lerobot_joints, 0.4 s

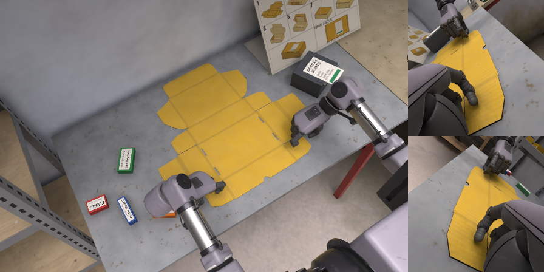R joints 7 7 95 51 -93 -75, 433 -179 1, 2 14 -99, 14 98 14, 26, tips 16 18 108, 23 74 109, 5 44 74, -11 40 66, -27 38 60. L joints 7 7 96 51 -92 -75, 432 179 1, 2 -13 -99, -14 98 -14, 25, tips 16 -19 108, 23 -74 110, 5 -44 74, -11 -40 66, -27 -38 60. Torso joints 519. Base. Camera 72 316 1028, 46 -20 -86, -51 -85 -8
{"right_j1.pos": 7.0, "right_j2.pos": 6.9, "right_j3.pos": 95.3, "right_j4.pos": 51.3, "right_j5.pos": -92.7, "right_j6.pos": -75.3, "right_grip.pos": 27, "right_thumb_x.pos": 15.9, "right_thumb_y.pos": 17.7, "right_thumb_z.pos": 107.8, "right_index_x.pos": 23.4, "right_index_y.pos": 74.0, "right_index_z.pos": 109.4, "right_middle_x.pos": 5.0, "right_middle_y.pos": 43.6, "right_middle_z.pos": 74.1, "right_ring_x.pos": -11.3, "right_ring_y.pos": 40.0, "right_ring_z.pos": 66.4, "right_little_x.pos": -27.1, "right_little_y.pos": 37.7, "right_little_z.pos": 59.9, "left_j1.pos": 6.6, "left_j2.pos": 7.0, "left_j3.pos": 95.7, "left_j4.pos": 51.3, "left_j5.pos": -92.3, "left_j6.pos": -75.1, "left_grip.pos": 26, "left_thumb_x.pos": 16.0, "left_thumb_y.pos": -19.1, "left_thumb_z.pos": 107.5, "left_index_x.pos": 23.4, "left_index_y.pos": -74.4, "left_index_z.pos": 110.0, "left_middle_x.pos": 5.0, "left_middle_y.pos": -43.5, "left_middle_z.pos": 74.4, "left_ring_x.pos": -11.3, "left_ring_y.pos": -40.1, "left_ring_z.pos": 66.4, "left_little_x.pos": -27.1, "left_little_y.pos": -37.7, "left_little_z.pos": 59.7, "t1.pos": 519.5, "forward.pos": 0.0, "left.pos": 0.0, "turn_left.pos": 0.0}

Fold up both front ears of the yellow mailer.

{"right_j1.pos": 6.9, "right_j2.pos": 4.2, "right_j3.pos": 95.4, "right_j4.pos": 48.9, "right_j5.pos": -92.9, "right_j6.pos": -75.4, "right_grip.pos": 26, "right_thumb_x.pos": 15.4, "right_thumb_y.pos": 18.9, "right_thumb_z.pos": 108.4, "right_index_x.pos": 23.5, "right_index_y.pos": 73.9, "right_index_z.pos": 109.4, "right_middle_x.pos": 5.0, "right_middle_y.pos": 43.6, "right_middle_z.pos": 74.0, "right_ring_x.pos": -11.2, "right_ring_y.pos": 40.0, "right_ring_z.pos": 66.3, "right_little_x.pos": -26.8, "right_little_y.pos": 37.8, "right_little_z.pos": 59.8, "left_j1.pos": 6.5, "left_j2.pos": 4.5, "left_j3.pos": 95.7, "left_j4.pos": 49.0, "left_j5.pos": -92.4, "left_j6.pos": -75.2, "left_grip.pos": 27, "left_thumb_x.pos": 14.6, "left_thumb_y.pos": -17.3, "left_thumb_z.pos": 109.6, "left_index_x.pos": 23.0, "left_index_y.pos": -74.5, "left_index_z.pos": 110.0, "left_middle_x.pos": 5.0, "left_middle_y.pos": -43.5, "left_middle_z.pos": 74.5, "left_ring_x.pos": -11.3, "left_ring_y.pos": -40.1, "left_ring_z.pos": 66.6, "left_little_x.pos": -27.1, "left_little_y.pos": -37.7, "left_little_z.pos": 60.0, "t1.pos": 518.9, "forward.pos": 0.0, "left.pos": 0.1, "turn_left.pos": 0.0}
